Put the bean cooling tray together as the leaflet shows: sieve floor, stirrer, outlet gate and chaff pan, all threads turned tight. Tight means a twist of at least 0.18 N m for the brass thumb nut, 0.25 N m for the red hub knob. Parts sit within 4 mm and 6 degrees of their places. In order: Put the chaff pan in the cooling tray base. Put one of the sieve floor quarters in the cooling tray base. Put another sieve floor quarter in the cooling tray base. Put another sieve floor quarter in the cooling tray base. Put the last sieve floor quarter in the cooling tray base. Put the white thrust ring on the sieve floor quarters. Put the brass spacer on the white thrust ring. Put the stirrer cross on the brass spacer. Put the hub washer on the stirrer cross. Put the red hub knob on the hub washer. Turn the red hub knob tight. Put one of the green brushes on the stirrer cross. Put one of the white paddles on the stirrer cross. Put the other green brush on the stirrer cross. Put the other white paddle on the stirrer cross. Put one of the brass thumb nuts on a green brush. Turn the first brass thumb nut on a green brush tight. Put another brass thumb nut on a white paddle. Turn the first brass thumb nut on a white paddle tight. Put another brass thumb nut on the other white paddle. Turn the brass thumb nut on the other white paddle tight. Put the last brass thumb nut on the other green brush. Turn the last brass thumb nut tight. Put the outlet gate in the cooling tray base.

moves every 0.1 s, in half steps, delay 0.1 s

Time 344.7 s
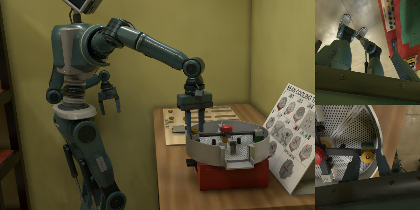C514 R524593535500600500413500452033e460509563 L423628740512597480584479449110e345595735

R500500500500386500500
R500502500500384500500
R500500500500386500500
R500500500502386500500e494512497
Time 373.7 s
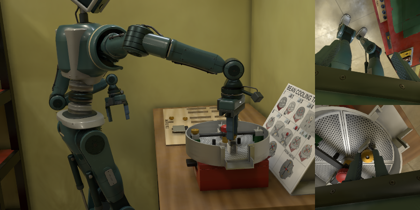C514 R551592517500600502433501426025e481513527 L438628702512597480584479449110e361595698

R500500500496614502500
R500500500496614502500
R500500500498614502500
R500500500498614502500
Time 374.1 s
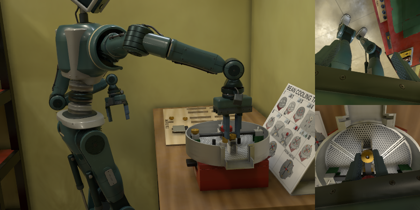C514 R551592517499600501400499509024e481513527 L438628703512597480584479449110e361595698

R500500500498614502500
R500500500498614502500
R500500500500608500500e500500500
R500500500500568500500
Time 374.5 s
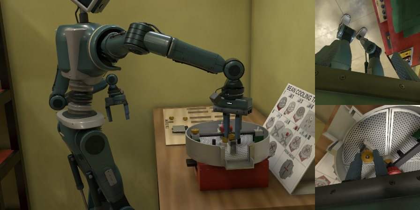C514 R551592517499600501431499572024e482512527 L438628703512597480584479449110e361595698

R500500500500526500500
hold
hold
R500500500500500500510
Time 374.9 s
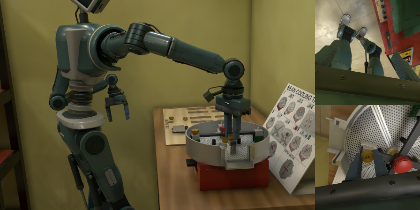C514 R551592517499600501448499585024e482512527 L438628703512597480584479449110e361595698

R500500500500500500509
hold
hold
R500500500500492500500
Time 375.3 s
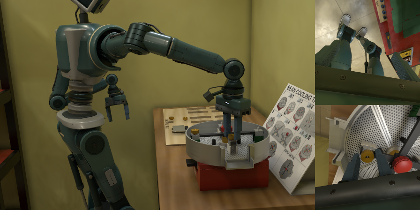C514 R551592517499600501448499585033e482512527 L438628703512597480584479449110e361595698

R500500500500454500500
R500500500500414500500
R500500500502392500500
R500500500502386500500
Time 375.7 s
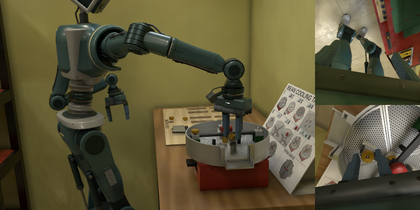C514 R551592517499600501412499548033e482512527 L438628703512597480584479449110e361595698

R500500500502384500500e498506498
R500500500500386500500
R500500500500386500500
R500500500502386500500
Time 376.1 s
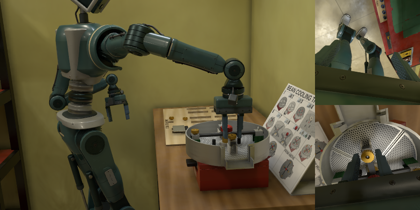C514 R551592517499600501403499477033e481513527 L438627703512597480584479449110e361595698

R500500500502386500500e496510496
R500500500502386500500
R500500502502386500500
R500500500502386500500
